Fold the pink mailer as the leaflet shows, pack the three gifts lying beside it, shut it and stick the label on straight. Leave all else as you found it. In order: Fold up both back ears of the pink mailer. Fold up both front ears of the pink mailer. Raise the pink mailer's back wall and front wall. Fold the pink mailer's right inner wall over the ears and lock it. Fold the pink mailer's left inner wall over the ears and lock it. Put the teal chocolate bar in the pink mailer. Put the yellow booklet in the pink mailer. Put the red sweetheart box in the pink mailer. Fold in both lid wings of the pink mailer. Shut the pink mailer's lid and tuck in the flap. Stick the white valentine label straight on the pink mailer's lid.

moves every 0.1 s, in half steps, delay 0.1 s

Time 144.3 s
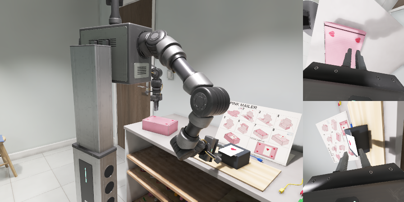C511 R596604470578534553472594481033e557528408 L517595619501600502553498585013e465494626

R520510507e498506504
R528512513e494510504
R529514517
R527512519
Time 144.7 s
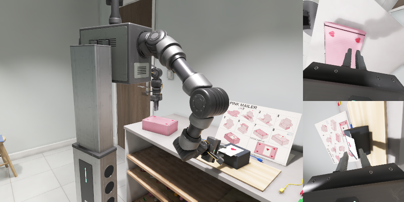C511 R600606472578534553472594481033e556529409 L517595619501600502553498585013e465494626

R522510515500500500467
hold
R504502502
R500500500
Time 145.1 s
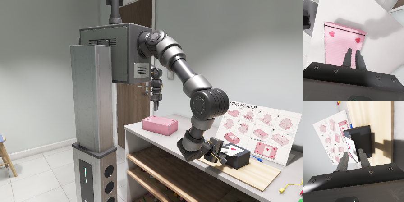C511 R604608475578534553472594481025e557531411 L517595619501600502553498585013e465494626

hold
hold
R498504498
R500496500
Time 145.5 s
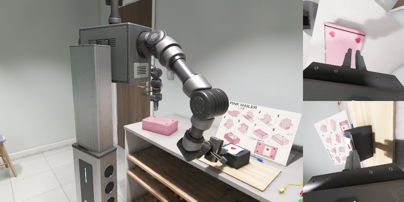C511 R604607475578533553473594482000e557531411 L517595619502600502553498585013e465494626

R502484502
R504470504
R504460506 L498498500
R508450506
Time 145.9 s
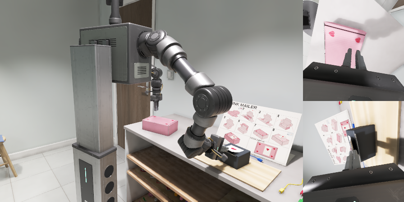C511 R605602476578534553472594481000e560527410 L517595619501600502553498585013e465494626

R510442508
R508434514e526454487
R503434524500498500500e518460487
R481448545498496500500
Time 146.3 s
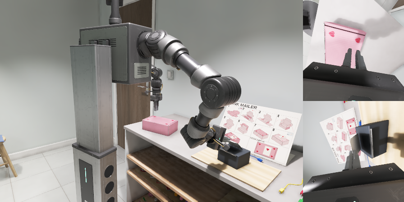C511 R607590478577535553471594481000e566518408 L517595619501600502553498585013e465494626

R460464567498494500500
R443482586500492500500
R435492596500490500500
R431496598500490500500
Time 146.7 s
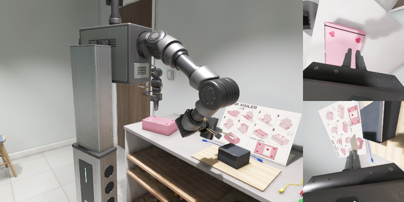C511 R596585494575536556472593478000e561525409 L517595619501600502553498585013e465494626

R431496596500490502500
R431496596498490502500e453576538
R431498596498488502500e451576546
R431500598498488500500e446578552
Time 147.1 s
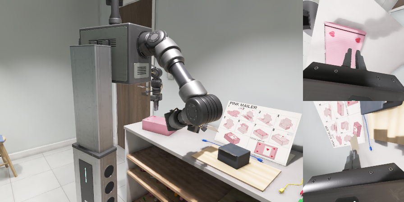C511 R584584511571537560472593475000e553537413 L517595619501600502553498585013e465494626

R429500598500490502500e442578560
R431498596500490502500
R431498596500490502500
R431500596498490502500
